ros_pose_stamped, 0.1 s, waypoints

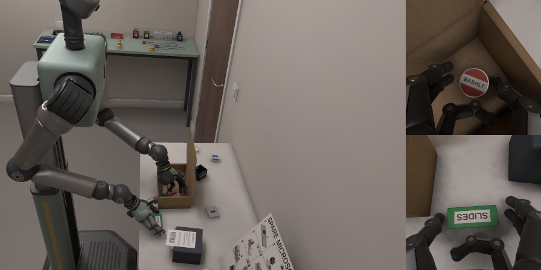R 364 -221 16, 65 3 -76, 5 -100 1, 103, tips 0 -59 145, 23 61 146, 0 61 146, -23 -22 97. L 450 -72 24, 37 -24 -90, -61 -79 -4, 65, tips 0 42 145, 23 -42 147, 0 -41 147, -23 22 97. Base. Camera 314 -1155 1158, 17 80 -58, 99 -12 12
right_pose: {position: {x: 0.3641, y: -0.2213, z: 0.0162}, orientation: {x: -0.939, y: -0.024, z: -0.344, w: 0.005}}
right_gripper: {position: 0.1026}
right_thumb: {thumb_x: 0.0000, thumb_y: -0.0594, thumb_z: 0.1446}
right_index: {index_x: 0.0230, index_y: 0.0609, index_z: 0.1462}
right_middle: {middle_x: 0.0000, middle_y: 0.0609, middle_z: 0.1462}
right_ring: {ring_x: -0.0230, ring_y: -0.0216, ring_z: 0.0972}
left_pose: {position: {x: 0.4500, y: -0.0718, z: 0.0241}, orientation: {x: 0.920, y: -0.319, z: 0.219, w: 0.054}}
left_gripper: {position: 0.0647}
left_thumb: {thumb_x: 0.0000, thumb_y: 0.0415, thumb_z: 0.1448}
left_index: {index_x: 0.0230, index_y: -0.0416, index_z: 0.1467}
left_middle: {middle_x: 0.0000, middle_y: -0.0408, middle_z: 0.1466}
left_ring: {ring_x: -0.0230, ring_y: 0.0217, ring_z: 0.0975}
base: {forward: 0.0000, left: 0.0000, turn_left: 0.000}

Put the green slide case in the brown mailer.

right_pose: {position: {x: 0.3643, y: -0.2216, z: 0.0160}, orientation: {x: -0.939, y: -0.019, z: -0.343, w: -0.002}}
right_gripper: {position: 0.0676}
right_thumb: {thumb_x: 0.0000, thumb_y: -0.0494, thumb_z: 0.1446}
right_index: {index_x: 0.0230, index_y: 0.0608, index_z: 0.1462}
right_middle: {middle_x: 0.0000, middle_y: 0.0395, middle_z: 0.1466}
right_ring: {ring_x: -0.0230, ring_y: -0.0215, ring_z: 0.0971}
left_pose: {position: {x: 0.4509, y: -0.0720, z: 0.0238}, orientation: {x: 0.921, y: -0.318, z: 0.220, w: 0.054}}
left_gripper: {position: 0.0641}
left_thumb: {thumb_x: 0.0000, thumb_y: 0.0410, thumb_z: 0.1447}
left_index: {index_x: 0.0230, index_y: -0.0412, index_z: 0.1467}
left_middle: {middle_x: 0.0000, middle_y: -0.0406, middle_z: 0.1463}
left_ring: {ring_x: -0.0230, ring_y: 0.0214, ring_z: 0.0970}
base: {forward: -0.0003, left: 0.0005, turn_left: 0.000}
